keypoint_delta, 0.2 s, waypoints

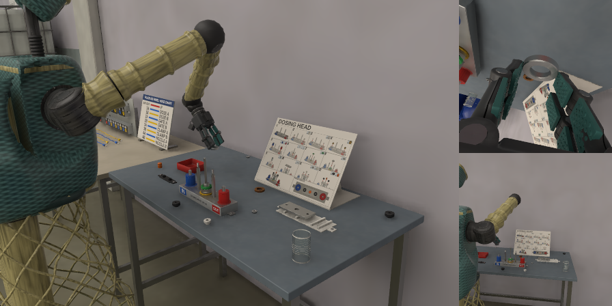R -86 500 1758, 44 79 -43, 70 0 71, 43. Base. Camera 668, -1 30 95, 100 4 0

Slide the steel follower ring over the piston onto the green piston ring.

R497485451497498498493499489 B500500500
